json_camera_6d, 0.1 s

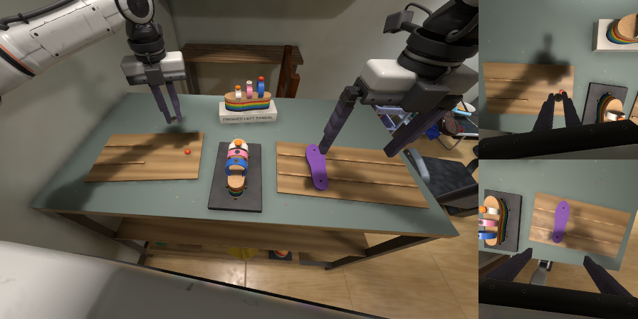R 249 -24 366, 0 62 79, 100 4 -3, 128. L -194 -125 516, 0 62 79, 98 -17 13, 20. Base. Head 10 52. Camera 468, 0 -62 -78
{"right": {"position": [0.249, -0.024, 0.366], "rotation": [0.056, -0.784, 0.618, 0.998, 0.045, -0.033], "gripper": 0.128}, "left": {"position": [-0.194, -0.125, 0.516], "rotation": [-0.217, -0.768, 0.603, 0.976, -0.171, 0.134], "gripper": 0.020}, "base": [0.000, 0.000, 0.000], "head": [0.175, 0.899]}

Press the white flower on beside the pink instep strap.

{"right": {"position": [0.249, -0.024, 0.366], "rotation": [0.055, -0.784, 0.618, 0.998, 0.045, -0.033], "gripper": 0.128}, "left": {"position": [-0.148, -0.104, 0.499], "rotation": [-0.152, -0.775, 0.614, 0.988, -0.119, 0.094], "gripper": 0.000}, "base": [0.000, 0.000, 0.000], "head": [0.174, 0.899]}
